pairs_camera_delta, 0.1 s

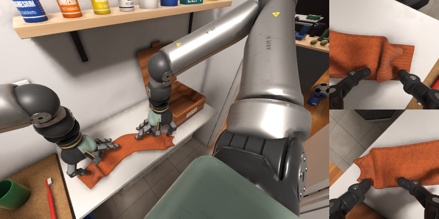R -15 103 576, 1 72 69, -100 1 0, 40, tips 0 -30 145, 23 100 131, 0 28 147, -23 100 131. L -259 197 481, 0 73 69, -55 58 -60, 40, tips 0 30 145, 23 -100 132, 0 -28 146, -23 -100 132. Base. Camera 1366, 0 -72 -69

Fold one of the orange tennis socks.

R: position x=+1 y=+1 z=+0 rotation rx=+0.0 ry=-0.5 rz=+0.5 grip=+1 thumb thumb_x=+0 thumb_y=-1 thumb_z=+0 index index_x=+0 index_y=+4 index_z=-3 middle middle_x=+0 middle_y=+0 middle_z=+0 ring ring_x=+0 ring_y=+4 ring_z=-3 | L: position x=-1 y=-1 z=-3 grip=-1 thumb thumb_x=+0 thumb_y=+0 thumb_z=+0 index index_x=+0 index_y=-3 index_z=-3 middle middle_x=+0 middle_y=+0 middle_z=+0 ring ring_x=+0 ring_y=-4 ring_z=-4 | base forward=+0 left=+0 turn_left=+0.0
